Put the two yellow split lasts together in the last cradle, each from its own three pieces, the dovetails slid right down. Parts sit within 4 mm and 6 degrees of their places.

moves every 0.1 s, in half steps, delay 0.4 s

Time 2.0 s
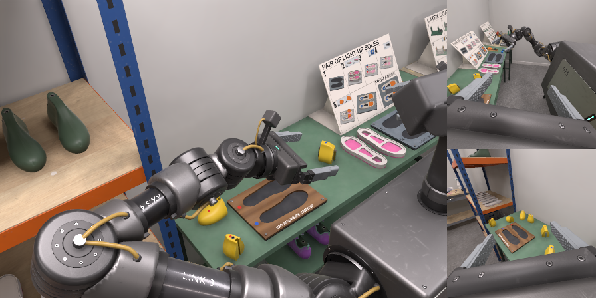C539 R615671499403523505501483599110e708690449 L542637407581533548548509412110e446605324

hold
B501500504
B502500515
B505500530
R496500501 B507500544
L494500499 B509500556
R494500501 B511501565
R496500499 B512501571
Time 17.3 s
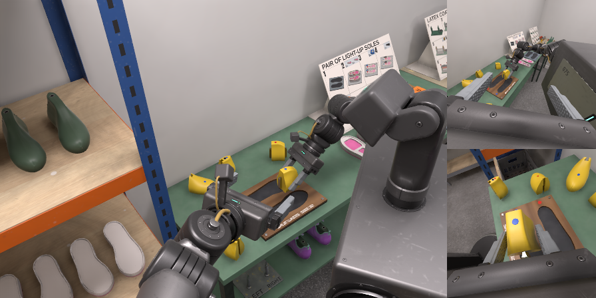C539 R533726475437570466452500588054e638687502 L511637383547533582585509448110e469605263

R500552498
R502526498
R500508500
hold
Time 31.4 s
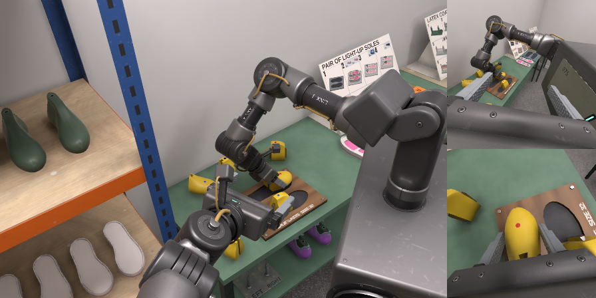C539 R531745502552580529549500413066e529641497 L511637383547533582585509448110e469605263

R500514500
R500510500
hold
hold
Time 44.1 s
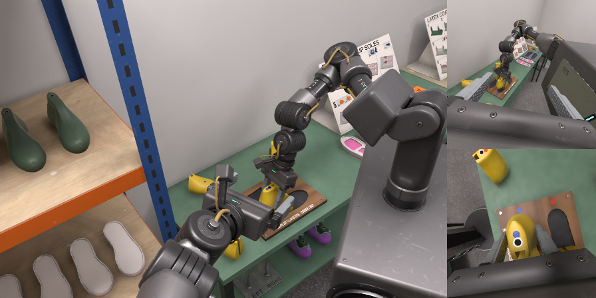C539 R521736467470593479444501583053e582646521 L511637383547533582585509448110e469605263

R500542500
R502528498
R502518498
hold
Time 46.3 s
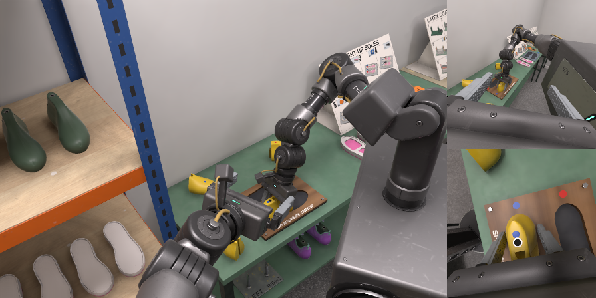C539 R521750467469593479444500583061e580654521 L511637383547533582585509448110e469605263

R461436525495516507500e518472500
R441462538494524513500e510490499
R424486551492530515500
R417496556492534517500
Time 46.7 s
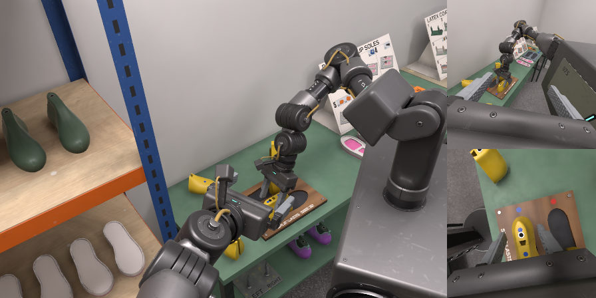C539 R520735467468592479444500583061e583646521 L511637383547533582585509448110e469606263

R413498558493534519500
R415498558495534521500
R415498558495534523500e486514500
R413498560497536523500
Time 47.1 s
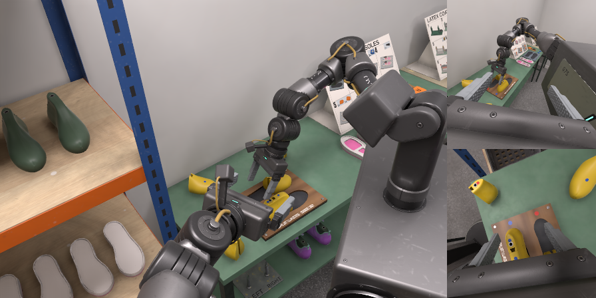C539 R510726474459589480457500590093e586643521 L511637383547533582585509448110e469606263

R414498562499536522500
R415498560499534522500
R415498560501534522500
R419500559501534520500e455516492
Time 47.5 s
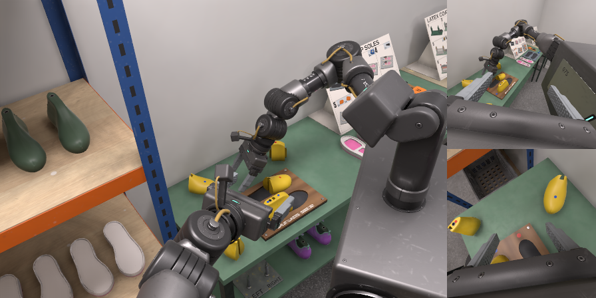C539 R493725485444582487478500598093e583646521 L511637383547533582585509448110e470606263

R430510552502530518500
R445522542502524516500
R467530525503516510500
R484528512
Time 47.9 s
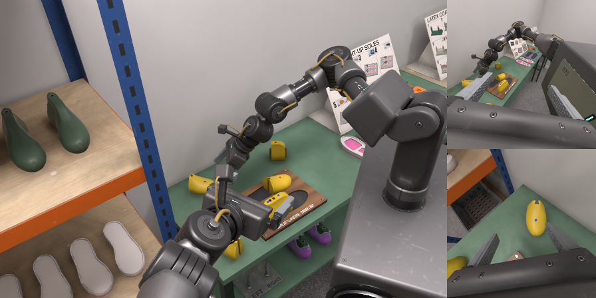C539 R476725497432573501502500600093e577649520 L511637383547533582585509448110e469606263

R495520505
R500508500500500502500
hold
hold
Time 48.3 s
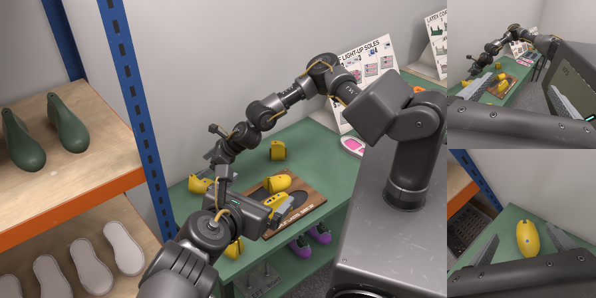C539 R465729505426566513518500598093e569654519 L511637383547533582585509448110e469605263

hold
R498514500
R494530501
R488556504
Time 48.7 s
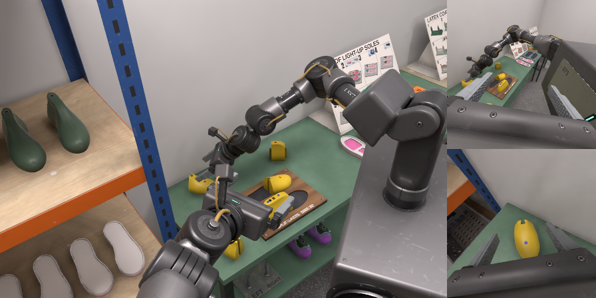C539 R464731506426566514519500598093e568656518 L511637383547533582585509448110e469605263

R484572504
R484578504
R486566502e470534486
R490544501
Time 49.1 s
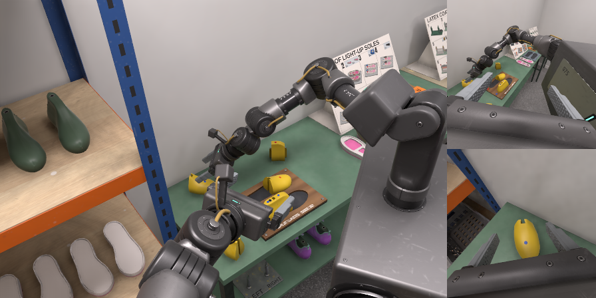C539 R464734506426566514519500598093e567657518 L511637383547533582585509448110e469605263

R496524501
hold
hold
hold
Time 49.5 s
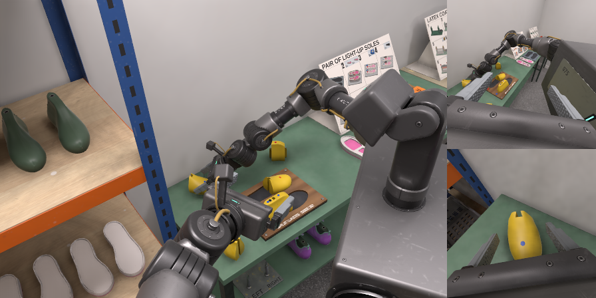C539 R461747506426566514519500598093e562665515 L511637383547533582585509448110e469605263

R500500500500502500461
hold
hold
hold
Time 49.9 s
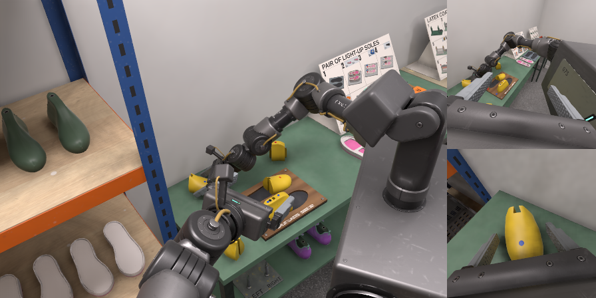C539 R460750507426565514519500598093e560667515 L511637383547533582585509448110e469606263

hold
hold
hold
hold
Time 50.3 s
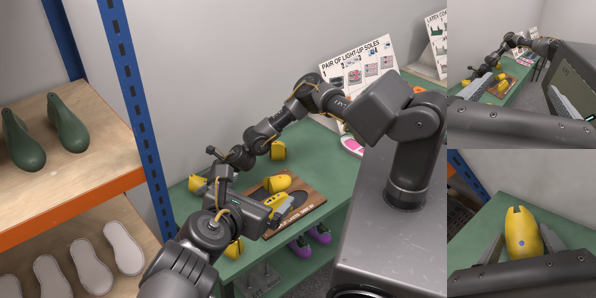C539 R460751507426565515520500598067e560667515 L511637383547533582585509448110e469606263

R500486500
R500470500
R498440500
R500418500
R500406500
R502408500
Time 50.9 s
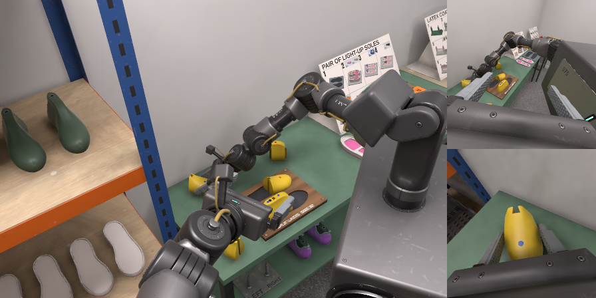C539 R460749506426566515520500598067e560667515 L511637383547533582585509448110e469606263

R500426498
R500452500
R500476498
R500490500
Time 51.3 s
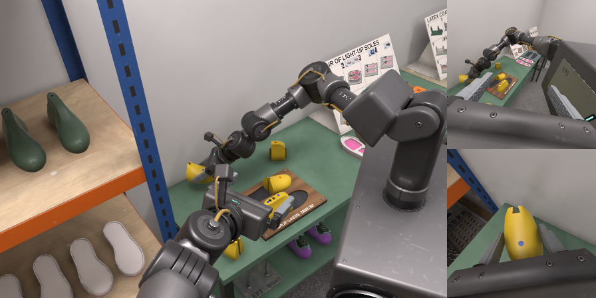C539 R460734507426565515520500598067e564659517 L511637383547533582585509448110e469606263

hold
hold
hold
R514498496500494500500e513492504
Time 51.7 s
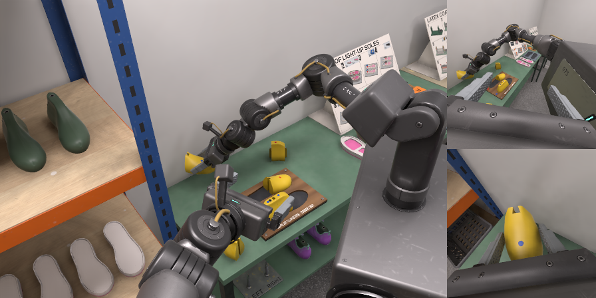C539 R460726506426566515520500598067e566653518 L511637383547533582585509448110e469606263

R531500490500490500500
R560498482500482500500
R587498474500474500500
R605498470500468500500
R613498467498464500500
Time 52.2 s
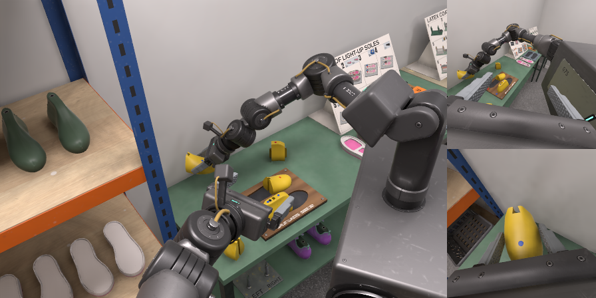C539 R462726506426566514518500598067e566653518 L511637383547533582585508448110e469606263

R615498466498464500500
R613498467498464500500e615498497
R612498465500464500500
R614498464500464500500
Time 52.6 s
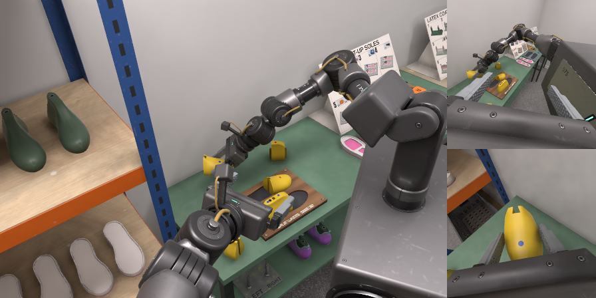C539 R479725501425566501500500600067e582653521 L511637383547533582585509448110e470606263

R616500466500464500500
R616498466498464500500
R616498466498464500500
R615500466500464500500
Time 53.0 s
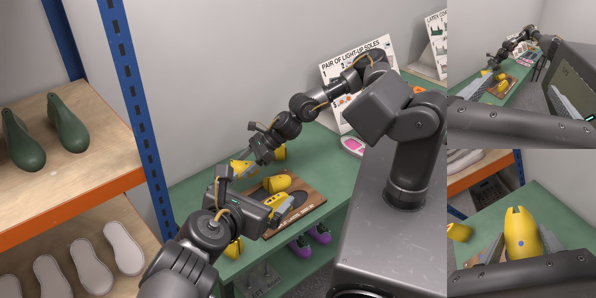C539 R501725495427566482476500597067e605653521 L511637383547533582585509448110e469606263

R611504467500464500500
R603510468500466500500
R575522474498476500500e539506478
R545538478498484498500e511506492
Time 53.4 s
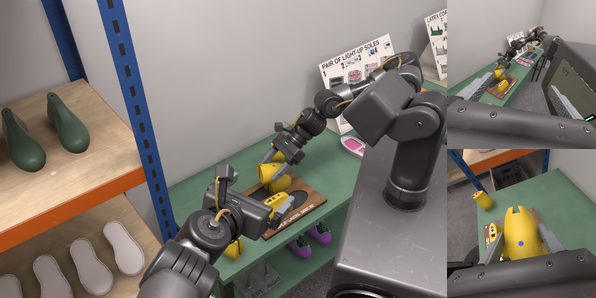C539 R524725489433565465454500589067e626655515 L511637383547533582585509448110e469606263

R518540485500490498500
R501534492
R497518496
R500506498
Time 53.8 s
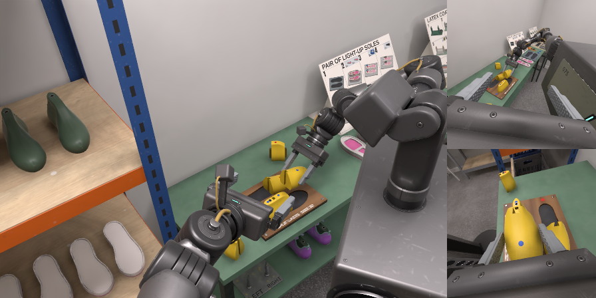C539 R541728483440565453438500578067e640655509 L512637383547533582585509448110e469606263

hold
hold
R500500500
R498502500
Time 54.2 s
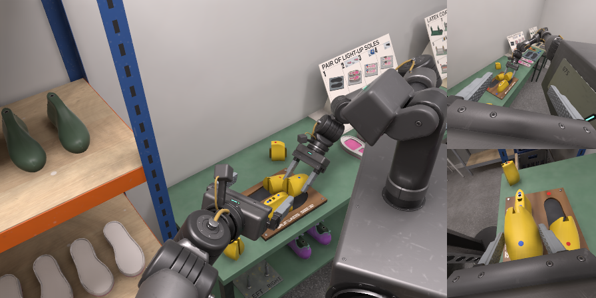C539 R542734482443566451435500576067e637656510 L511637383547533582585508448110e469605263

R494508499500502500500
R494514499
R496522499
R498532500
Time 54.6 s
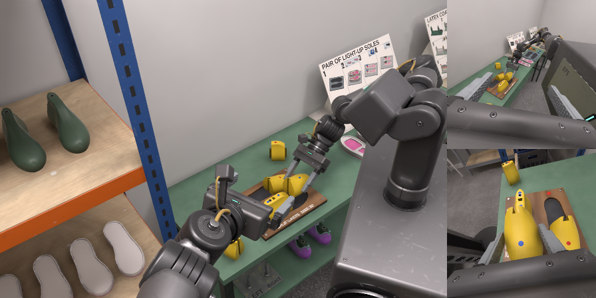C539 R542734481442566451435500576067e637656510 L511637383547533582585509448110e469605263

R500546500
R500552500
R500548498
R500536498
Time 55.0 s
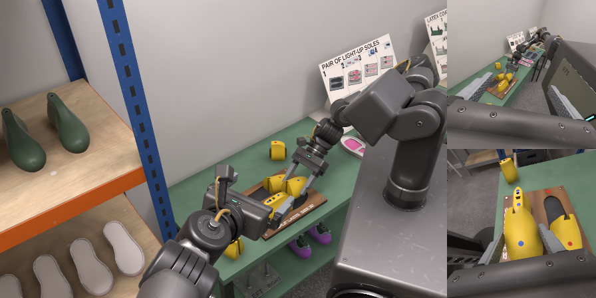C539 R541737481442566452436500577067e635656512 L511637383547533582585509448110e469605263

R500524498
R502512500
hold
R502502500
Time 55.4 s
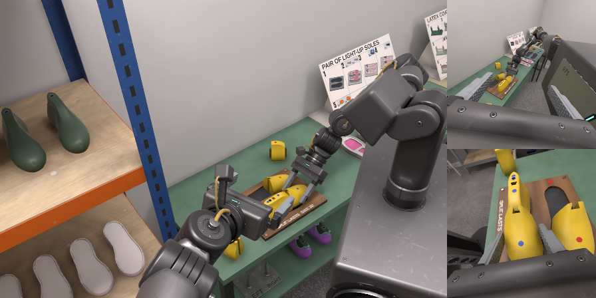C539 R541747481442565451436500577067e628656515 L511637383547533582585509448110e469605263

hold
hold
R500502500500500500514
R500502500500500500508
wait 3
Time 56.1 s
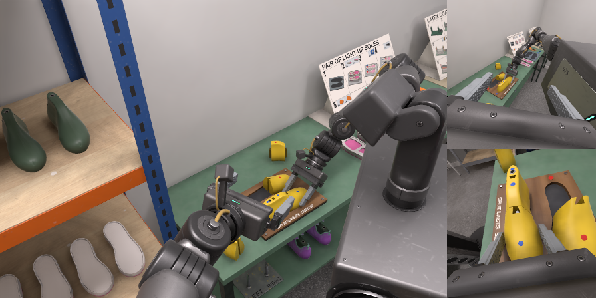C539 R541749481442566452436500577067e626657515 L511637383547533582585509448110e469605263

hold
hold
hold
R500486498
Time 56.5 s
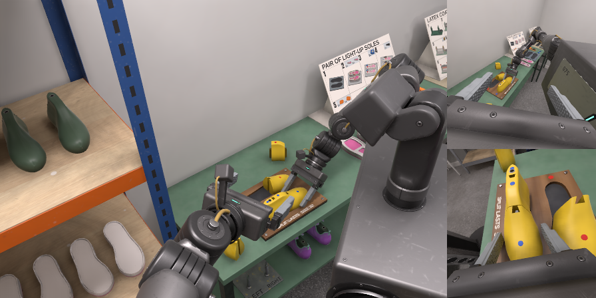C539 R541749481442566452436500577075e625657516 L511637383547533582585509448110e469605263

R500470498
R500440500
R500416502e551482477 Le500500500
R499406508500502500500
R499412520500506500506
R494434547500516500500 L498500500
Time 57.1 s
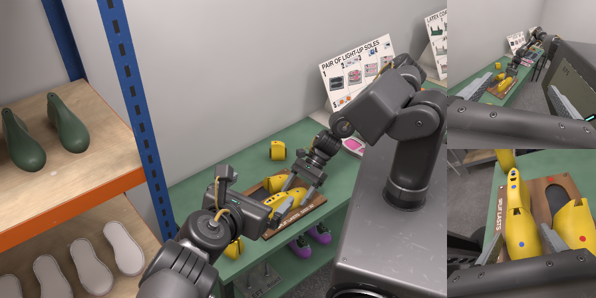C539 R541747481442566452436500577075e627656515 L511637383547533582585509448110e469605263

R494460572500526498500
R491482596500532498500
R490494606500536498500
R491500612502538498500e505508495
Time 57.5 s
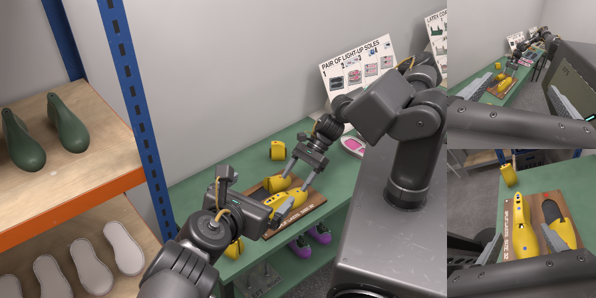C539 R541730483441566453438500578075e638653510 L511637383547533582585509448110e469605263

R493502614502540498500
R492500616502540498500
R493502614501540496500
R493500614501540496500
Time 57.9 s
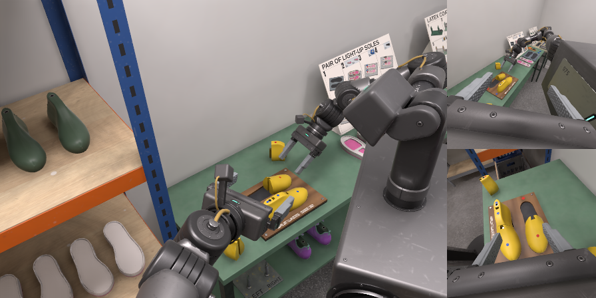C539 R539725500434566466454500589081e642652508 L511637383547533582585509448110e469605263

R493504610502538498500
R495514594502532498500
R496526573502526498500
R498532545502516498500
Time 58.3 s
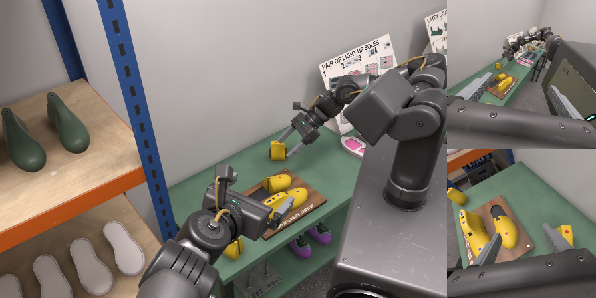C539 R538725522428568484479501598081e641653508 L511637383547533582585509448110e469605263

R499528520500508500500
R501518504
R500506500
hold
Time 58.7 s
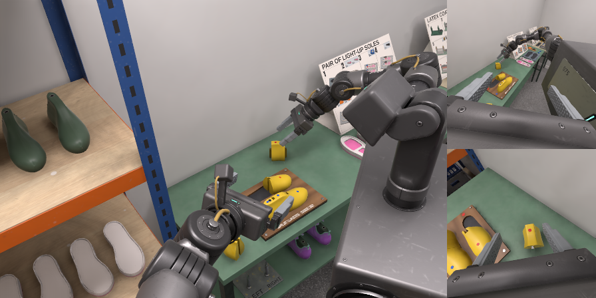C539 R536727541428569501502500600081e637653511 L511637383547533582585509448110e469605263

hold
hold
R498512500
R494528501
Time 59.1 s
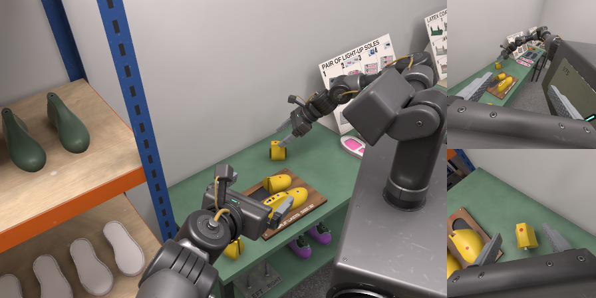C539 R536731544428569503505501600081e634653512 L511637383547533582585509448110e469605263

R488554502
R484572502502498500500
R484578502
R486568502
R492544499
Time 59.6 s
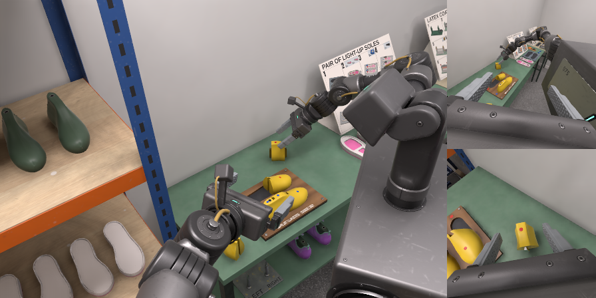C539 R536734544428569503505501600081e633654512 L511637383547533582585509448110e469605263

R498524498
hold
hold
hold
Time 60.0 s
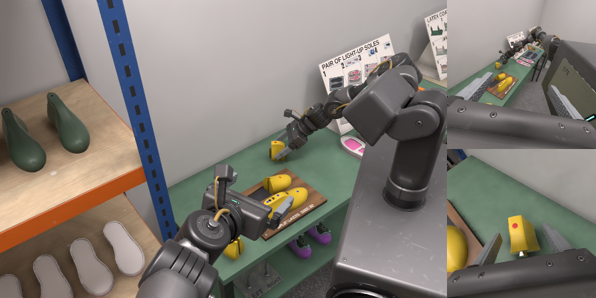C539 R533748544428569503504500600081e623657516 L511637383547533582585509448110e469605263

R498500500500500498461
hold
R500500500500500500500
hold
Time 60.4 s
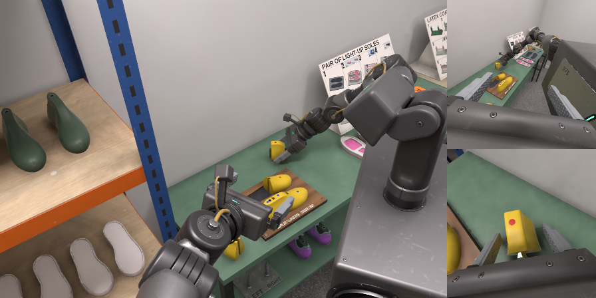C539 R532751544428569503504500600081e621658517 L511637383547533582585509448110e469605263

hold
hold
hold
hold
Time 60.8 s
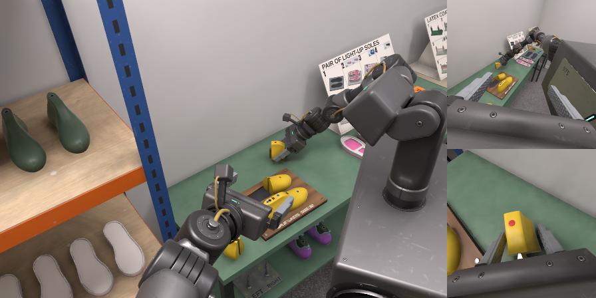C539 R532751544428570503504500600055e621658517 L511637383547533582585509448110e469605263

R500486500
R500470500
R498440500
R500418498
R500406498
R500408498
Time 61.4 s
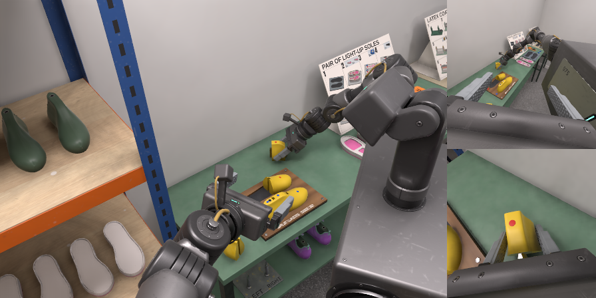C539 R532750544428570503504500600054e621657517 L511637383547533582585509448110e469605263

R500428500
R498450500
R498476500
hold
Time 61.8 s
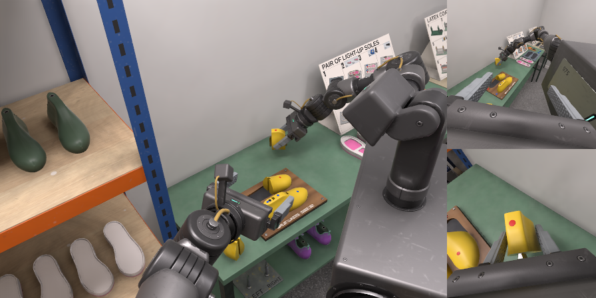C539 R532734544428570503504499600054e629654514 L511637383547533582585509448110e469605263

R500498500
hold
hold
R494498485500496500500
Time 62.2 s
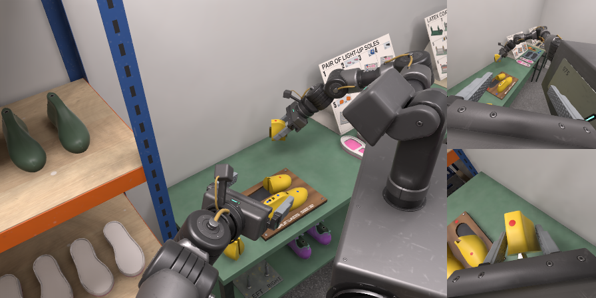C539 R532726544428570503504500600054e633653513 L511637383547533582585509448110e469605263

R487496467500488500500
R478496438500478500500
R470494415500470500500
R461494394500462500500
R459494389500460500500
R460494386500458500500
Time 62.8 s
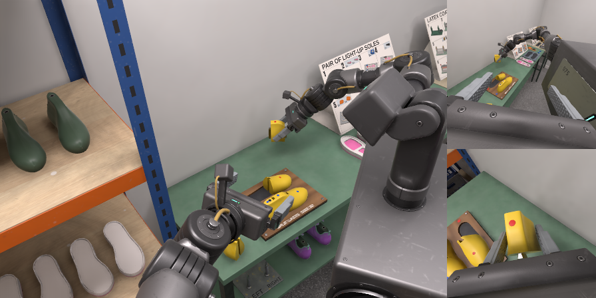C539 R531726541428570501501500600054e633653513 L511637383547533582585509448110e469605263

R462494386498458500500
R463494388498458500500
R463498392500462500500
R470510409500468500500
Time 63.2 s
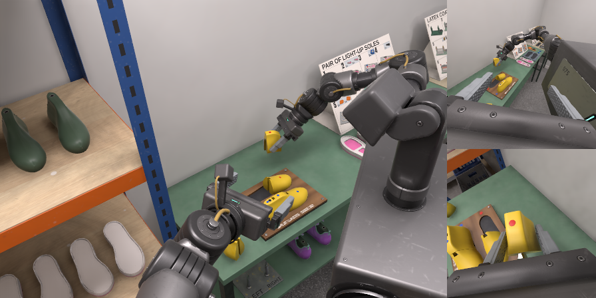C539 R524725523430570485478499598054e629653514 L511637383547533582585509448110e469605263

R476524431500474500500e452504515
R488534459498484500500e465502509
R496530482500492502500
R501520496
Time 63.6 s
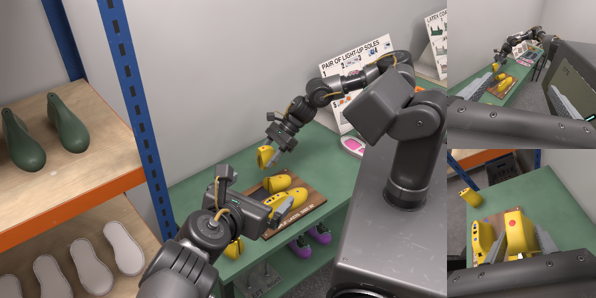C539 R517724501437570466452500588054e620654517 L511637383547533582585509448110e469605263

hold
hold
hold
hold
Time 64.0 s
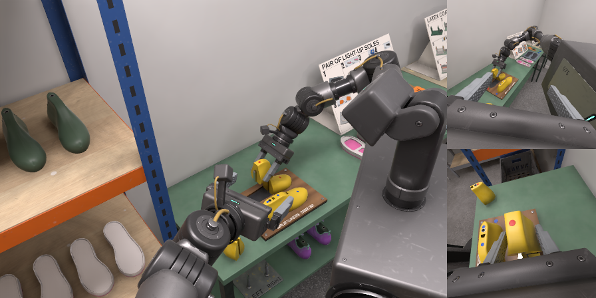C539 R514730491442569458441500581054e612655519 L511637383547533582585508448110e469605263

R500506502
R500516502500500498500
R500526502
R498530502
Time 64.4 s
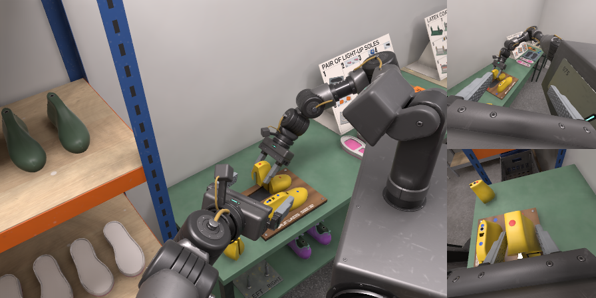C539 R514731491442569458441499581054e612655519 L511637383547533582585509448110e469605263

R500546502
R500558500
R500562500
R500552500
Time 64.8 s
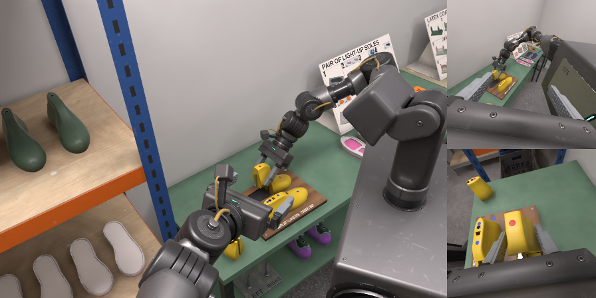C539 R514735491442570458441500581054e611656520 L511637383547533582585509448110e469605263

R500536500
R500520500
R500508500
hold
